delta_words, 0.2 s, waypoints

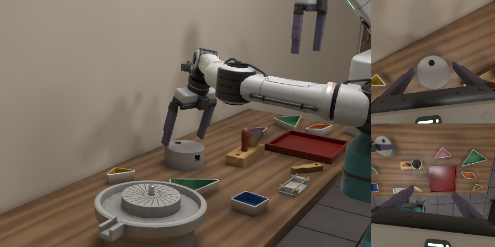R 394 202 1716, -1 100 0, 66 0 75, 128. L 20 471 1561, -19 95 24, 76 -1 65, 128. Base. Camera 553, 1 26 96, 100 -5 0

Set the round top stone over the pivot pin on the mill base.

R down 1 ccw 1 L right 1 up 2 near 10 tipnear 1 tipright 2 open 1 B500500500
